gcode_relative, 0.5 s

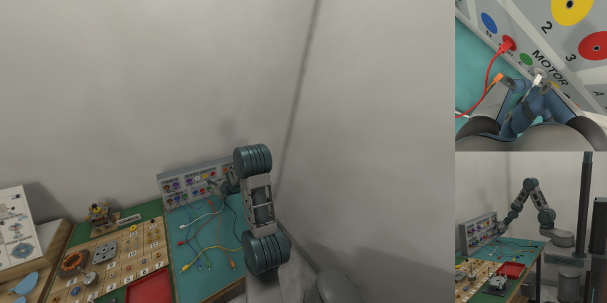R 674 -99 77, 71 2 -71, 2 -100 0, 2, tips 0 -10 158, -23 0 94, 0 10 157, 17 0 122. Base. Camera 22 126 762, 79 -35 -51, -41 -91 0

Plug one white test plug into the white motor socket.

G91 G1 X-0.4 Y-0.1 Z-0.1 A0.0 B0.0 C0.0 S0.0
M100 (thumb) 0.0 10.5 -7.6
M100 (middle) 0.0 -12.6 -8.8
